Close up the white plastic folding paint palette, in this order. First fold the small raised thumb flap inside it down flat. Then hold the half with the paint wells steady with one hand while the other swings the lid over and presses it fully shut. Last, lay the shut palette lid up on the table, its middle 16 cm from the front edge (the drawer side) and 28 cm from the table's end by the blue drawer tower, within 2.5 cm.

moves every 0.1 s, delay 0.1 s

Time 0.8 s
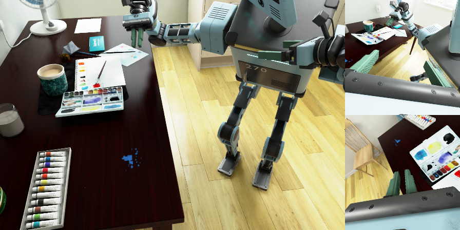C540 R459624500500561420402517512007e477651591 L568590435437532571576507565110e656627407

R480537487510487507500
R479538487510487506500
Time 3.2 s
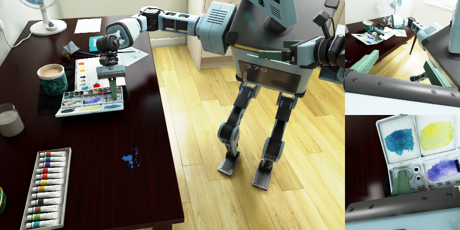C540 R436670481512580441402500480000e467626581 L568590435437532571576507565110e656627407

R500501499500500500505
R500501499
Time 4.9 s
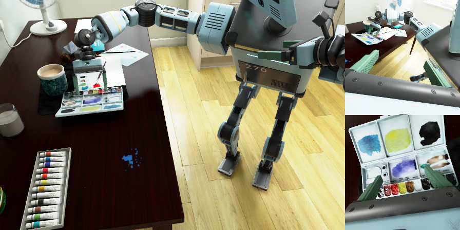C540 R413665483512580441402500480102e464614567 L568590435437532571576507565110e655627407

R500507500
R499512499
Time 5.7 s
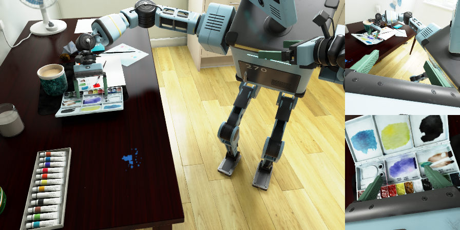C540 R413670482512580441402500481101e464615566 L568590435437532571576507565110e655627407

R501503501501500500500
hold
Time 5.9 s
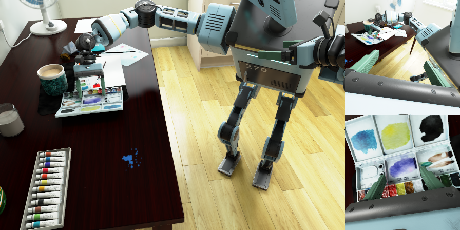C540 R413670482512579440402500481083e464615566 L568590435437532571576507565110e655627407

hold
R501502501501500500492
R502500500
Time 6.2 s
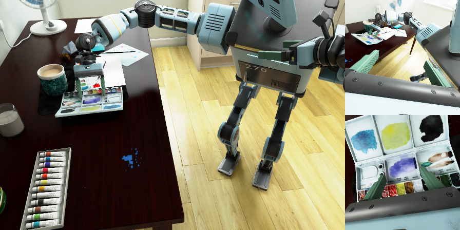C540 R413670482512580441402500481083e464615566 L568590435437532571576507565110e655627407

R504497498
R509492495
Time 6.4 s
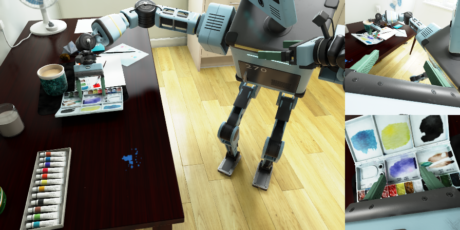C540 R413670482511580441402500481083e464615566 L567590435437532571576507565110e655627407

R511487492
R506489495
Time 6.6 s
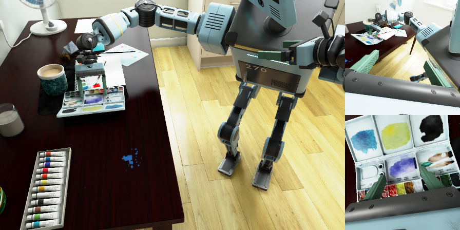C540 R415668481512580442402500481082e464614567 L567590435437532571576507565110e655627407

hold
R500499500
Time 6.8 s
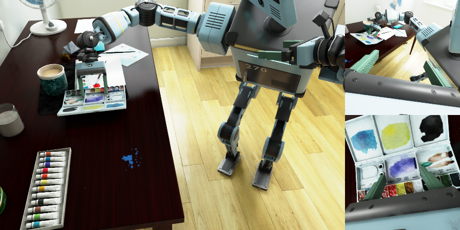C540 R416666480512580442402500481082e464613567 L568590435437532571576507565110e655627407

hold
R502499499 L499501499500499500460
R508499493 L495507495501497498460
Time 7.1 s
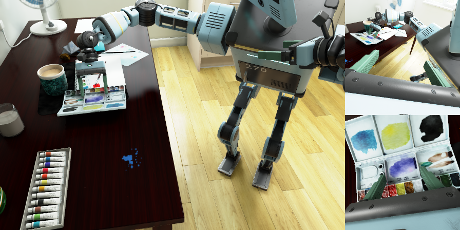C540 R416666480512580441402500481082e464613567 L567590435437532571576507565110e655627407

R516498486 L489515490503494497460
R527496477499499500500 L482524482505489495461
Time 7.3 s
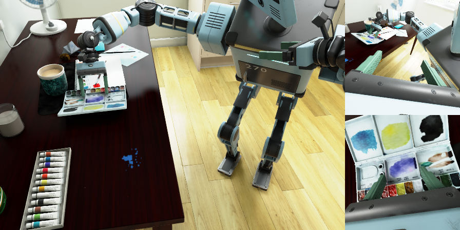C540 R418666479512580441402500481082e464613567 L566591434436533569575505566088e656627407

R534495471499498500500e500495497 L477531477506486493500
R537495468e499493492 L475534475506485492500
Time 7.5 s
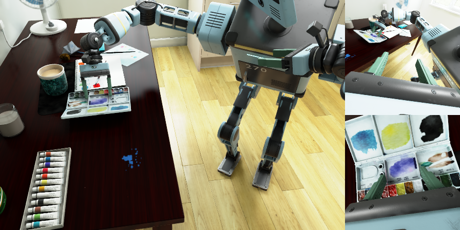C540 R423665474512580441402500480082e465612567 L563596430432533566569500572059e656629407

R536496466500498500500e499488485 L474535475506484492500
R534497464e499486479 L474534475506484493500
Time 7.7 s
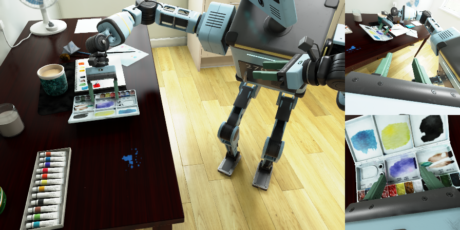C540 R431664467512580441402500479082e465610566 L557604425427534559561492579049e657632407

R532497462500498500500 L474534474506484493500
R530497462 L475534475506484492500
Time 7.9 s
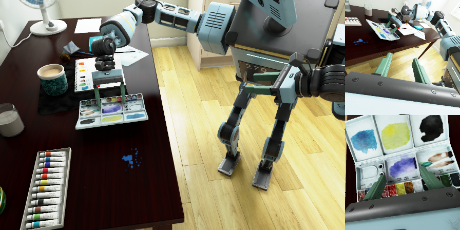C540 R437664462513580442402500478082e465607561 L553609421423535554553487584049e657634407

R529498462499498500500 L476534476506484492500
R527499460499498500500 L475534475506484493500
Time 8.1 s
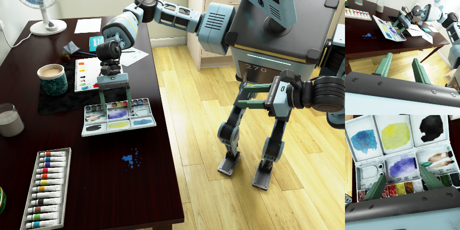C540 R446663451514580442403500477082e465603554 L546619413419538544538478590049e656635407

R524500458500498500500 L475535474506484493500
R521500457500498500500 L476535475506484492500
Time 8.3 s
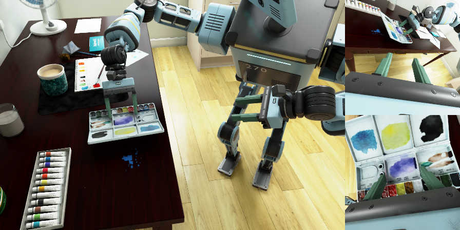C540 R453663442515580442403500475082e466600547 L540626408416540536526472592049e654636408

R520500456499498500500 L476535475506484492500
R519501455499498500500 L475534475506484492500
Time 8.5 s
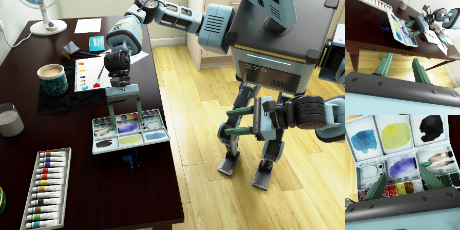C540 R458664433516580443404500474082e467599537 L535634402415544528513466593049e651637408

R517503456500498500500 L476534475506485492500
R515505456500497500500 L476534475506484493500
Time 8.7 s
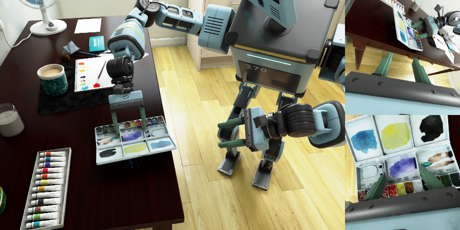C540 R462664423517580443404500472082e469599528 L530642396415548520500461592049e647638408

R512508458 L478533476506485493500
R508509468499499500500 L481528481504488494500
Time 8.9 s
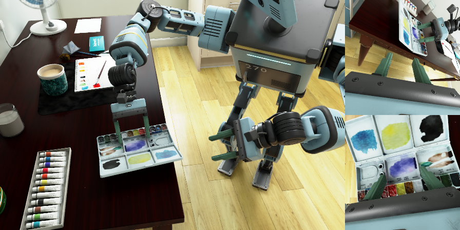C540 R466665413518580443405500470082e472600517 L524650390415552513487456589049e642638409

R505508478 L484521486503491496500
R502507489e502511488 L488514492
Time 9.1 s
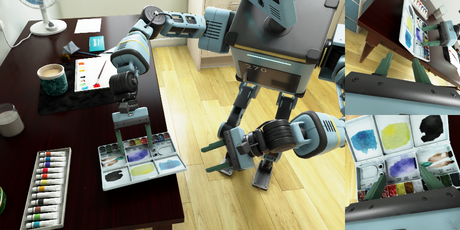C540 R469668405519580443405501469082e475603510 L520656386417555507477454585049e636638410

R500507495e499510497 L492510497e490500503
R499505499e497508500 L494507499500500500500
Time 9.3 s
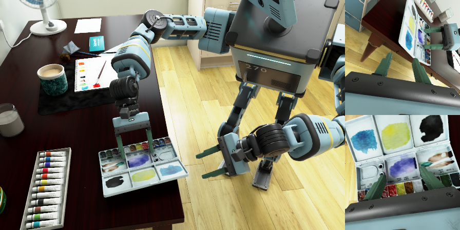C540 R470670402519580443405500469082e476606507 L517660384418556505473453584049e633639411

R499502500e499503500 L495503499
R500502501
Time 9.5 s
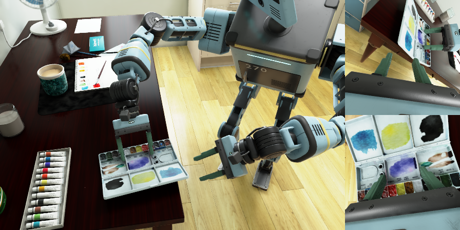C540 R470671401519580443405500469082e475608507 L516661383418556505473453584049e631639412

hold
hold
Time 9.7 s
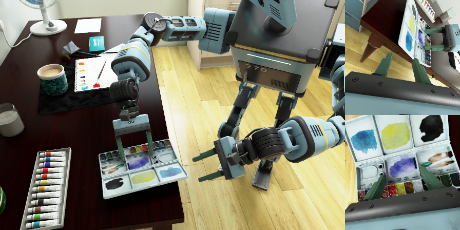C540 R470671402519579442405500469082e475608507 L515662383418556505473452584049e630639412

L490499495501500500500
L480498490502500501500
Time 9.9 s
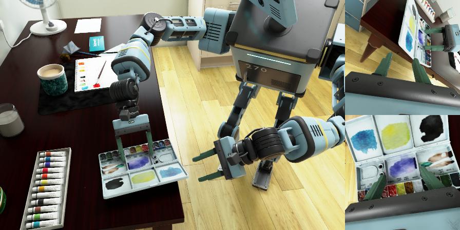C540 R470671402519579442405500469082e475608507 L515662383418556505473453584049e630639412

L475497491
L478496494498500499495
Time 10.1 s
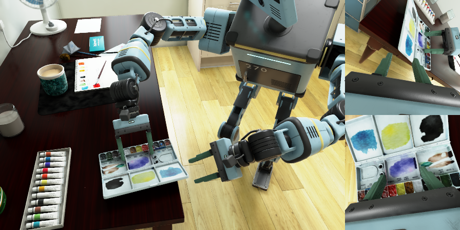C540 R470671402519579442405500469082e475608507 L511662381417556506473451583049e624638415

L484487502491500497500
L490480510485499495491
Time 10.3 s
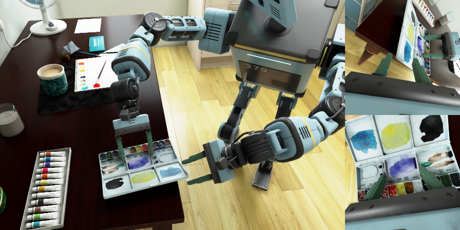C540 R470671402519579442405500469082e475608507 L506661380418556506473452583045e616636418

R500502500 L493478515482499495500
L493481520482500495489
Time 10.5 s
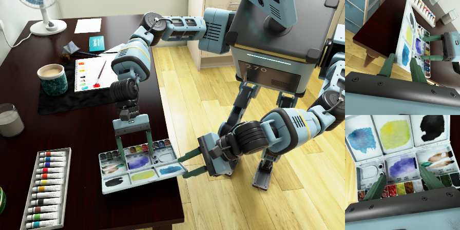C540 R470671402519579442405500469082e475608507 L504656382420560499471462588036e616632418

L493485523482500495500
R500502500 L493489524482500494500
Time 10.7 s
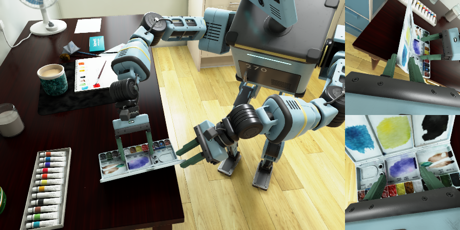C540 R470671402519579442405500469082e475608507 L502652386422562490469477592025e617627417

L492492524482500494500
L492496524482500494500
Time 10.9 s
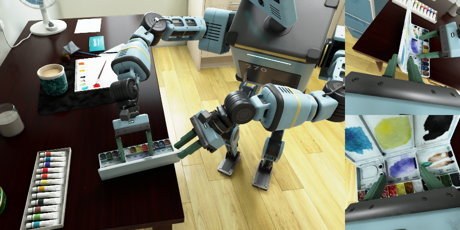C540 R470671402519579442405500469082e475608507 L500649392425564481469491595025e617622417

L493501524483501494500
L493504524483501494507
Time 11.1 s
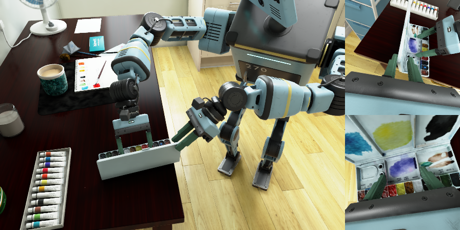C540 R470671402519579442405500469082e475608507 L498648397428564472468506595025e615617419

L493507523482500495500
L493510522482500495500
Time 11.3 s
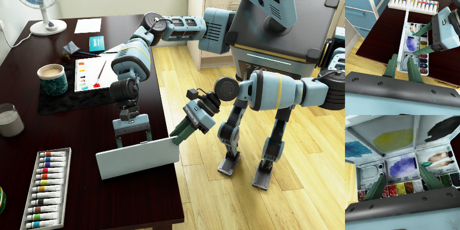C540 R470671402519579442405500469082e475608507 L497649402431563464470520593026e612615421

L494513519482500494500
R500503500501500500510 L496515518483500495500
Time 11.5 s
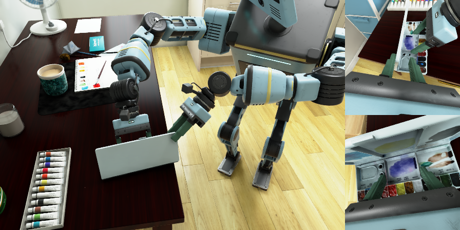C540 R470671402519579442405500469082e475608507 L495651407434560455471534589032e608613424

R500503500501500500507 L504509516489500497500
L513503514494500498500
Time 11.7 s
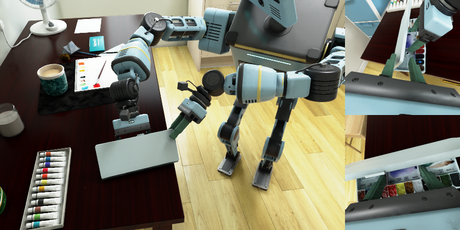C540 R470671402519579442405500469083e475608507 L494653410436558449472544585032e605613427

L516500511499499499500e508490496
L513500510504499499468
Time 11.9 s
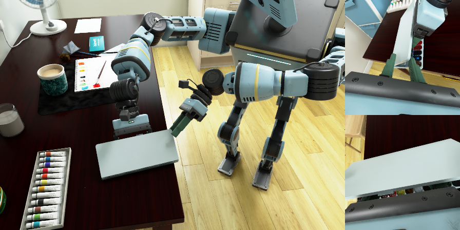C540 R469671402519580443405500469090e475608507 L497655415437555445473551581032e605612426

L505498506511500500500
R501501501 L498498502517499501500
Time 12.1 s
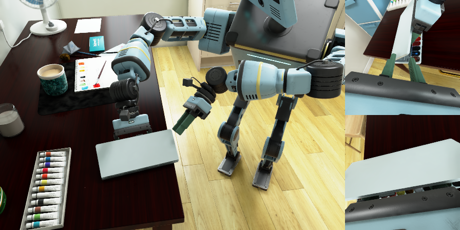C540 R469671402519580442405500469090e475608507 L500655417438556446473550582031e607610426

R501496504502500500500 L494499500519499502500
R500491508503500501521 L493499501518499502500
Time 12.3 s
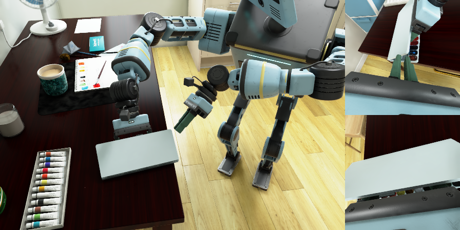C540 R469671402519580443405500469090e475608507 L499654418437562453472538588002e608611424

R498491515506500502500e498492507 L494498501519499501500
R496498523511500503500e497495508 L494498502518499501500
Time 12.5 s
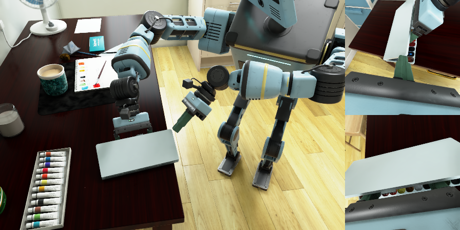C540 R469669403518581444405500469098e475605508 L498654418436567461470525592000e608613424

R494502526513500504500e499493505 L491502500515499502500
R494502524513500504500e501493502 L488507499512499501500
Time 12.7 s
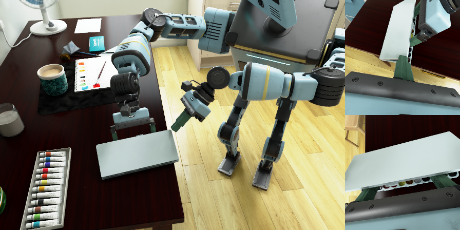C540 R468669409516586451405500469110e475604510 L497653418436571471470511595000e608615423

R494505520512500503500e501498499 L484515498507499500500
R495506514510500503500e501501497 L481519497
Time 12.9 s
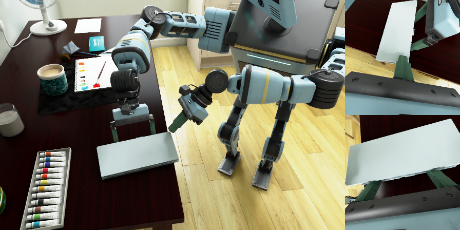C540 R467669414513591460405500469110e475603511 L494655418436573477469502595000e606617424

R498508508508500502500 L486517498
R500508503506500502500 L493511498
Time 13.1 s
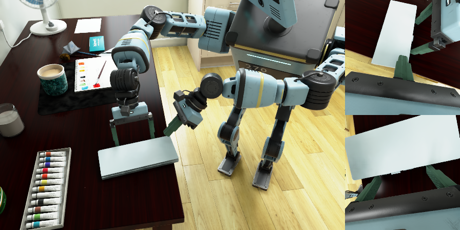C540 R466670417511594467405500469110e475603510 L490659417436574479468500595000e602620427

R501504497504500502500e502508491 L497509498500500501500
R501501494e500511493 L497508499
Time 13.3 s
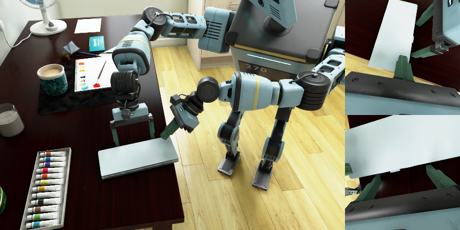C540 R466672418509595471405500469110e476603509 L488662416436573478468500595000e601622428

R500501495e500507497 L498508499
R501501497e500504497 L500508500
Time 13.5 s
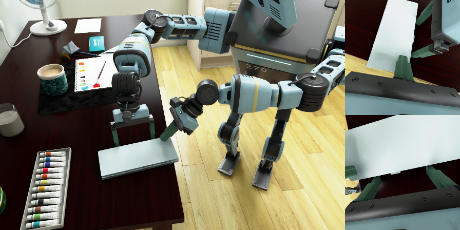C540 R466672417509596473405500469110e476605507 L488664416435573479468500595000e600623429

Re499503500 L501508500
L501509500
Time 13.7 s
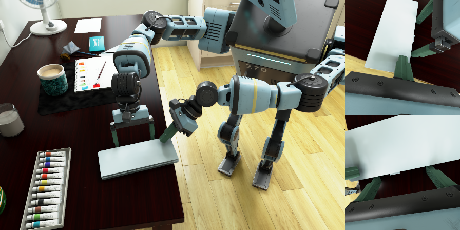C540 R466672416508596473405500469110e476606507 L487665416435573478468500595000e600624429

R500501498 L500510500
hold
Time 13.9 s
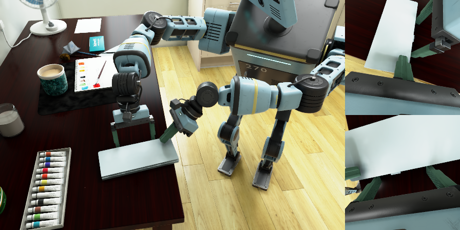C540 R466672416509596473405500469110e476607507 L488665416434572478468500595000e601624428

hold
L500510500
L500512500
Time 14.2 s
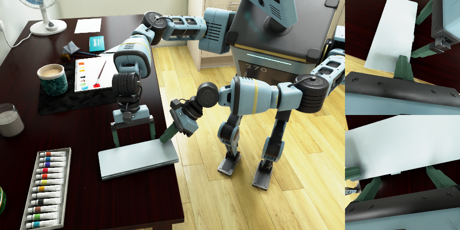C540 R466672416509596473405500469110e476607507 L488665416434572478468500595000e601624428

L500514500
L500516500
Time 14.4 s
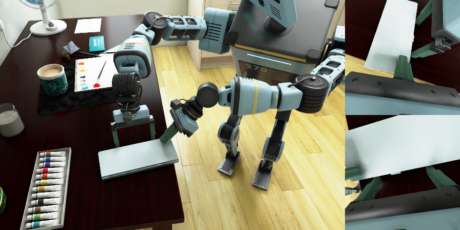C540 R466672416509596473405500469110e476607507 L488665416434571478468500595000e601625428

L500517500
L500517500
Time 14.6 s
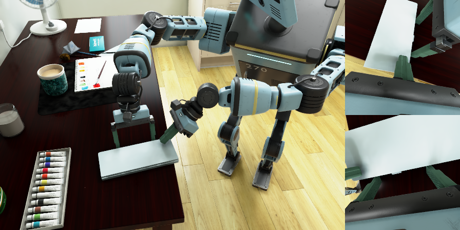C540 R466672416509596473405500469110e476607507 L488666416433571478468500595000e601625428

L500519500
L500521500
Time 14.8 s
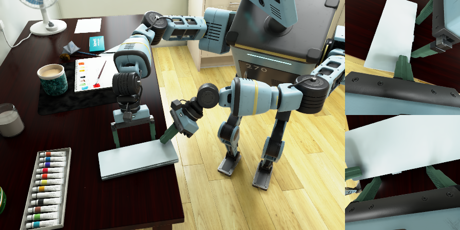C540 R467672416509596473405500469110e476607507 L488666416433571478468500595000e601625428

L500523500
L500525500
